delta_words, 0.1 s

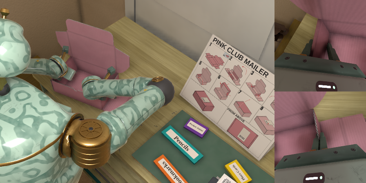R -108 1089 892, 27 77 58, 91 0 -42, 2. L -316 1083 993, 1 79 61, 87 30 -39, 47. Base. Camera 1118, 0 78 63, 100 0 0

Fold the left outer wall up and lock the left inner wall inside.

R left 1 down 7 away 1 tipaway 0 close 2 L left 1 down 3 away 1 tipaway 0 close 1 B500500500
